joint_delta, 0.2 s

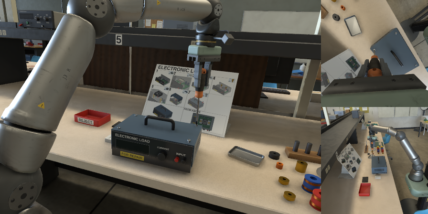R joints 11 28 -33 64 15 91 84, 521 -285 258, 1 0 -100, -83 56 -1, 31. Torso joints 443. Base. Camera -194 -362 388, 91 28 -30, 31 -95 6

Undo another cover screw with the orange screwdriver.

R536496559496475497222490 B500500500
